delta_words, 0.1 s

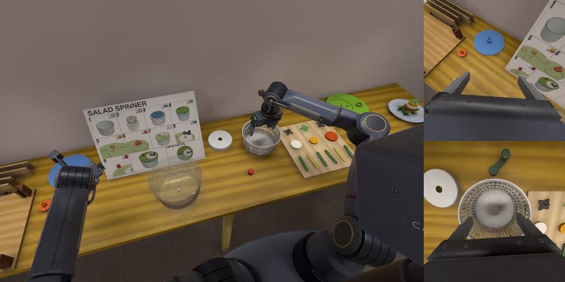R 207 733 665, -4 99 13, 94 0 35, 99. L -440 636 368, -46 77 45, 71 0 71, 110. Base. Camera 840, -2 77 64, 100 2 0

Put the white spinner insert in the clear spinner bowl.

R down 41 close 33 L right 0
